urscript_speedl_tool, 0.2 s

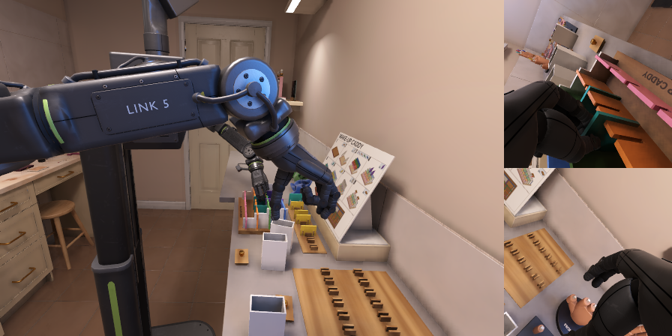R 82 175 341, 0 100 0, 97 0 22, 65, tips 13 1 105, 20 78 106, 5 78 105, -8 34 56, -18 33 50. L 56 418 913, 32 94 -9, 2 9 100, 0, tips 11 -34 104, 18 -45 105, 4 -45 104, -8 -36 47, -18 -35 43. Base. Camera 497, 1 30 95, 100 -4 0

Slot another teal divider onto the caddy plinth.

speedl(in_tool([0.000, 0.000, 0.000, 0.00, 0.00, 0.00]), a=5) # right
rq_move(49) # right
set_thumb([0.000, 0.000, 0.000]) # right
set_index([0.000, 0.000, 0.000]) # right
set_middle([0.000, 0.000, 0.000]) # right
set_ring([0.000, 0.000, 0.000]) # right
set_little([0.000, 0.000, 0.000]) # right
speedl(in_tool([0.010, 0.000, 0.021, 0.00, 0.00, 0.00]), a=5) # left
rq_move(255) # left
set_thumb([0.000, 0.000, 0.000]) # left
set_index([0.000, 0.000, 0.000]) # left
set_middle([0.000, 0.000, 0.000]) # left
set_ring([0.000, 0.000, 0.000]) # left
set_little([0.000, 0.000, 0.000]) # left
set_base([0.000, 0.000, 0.00])
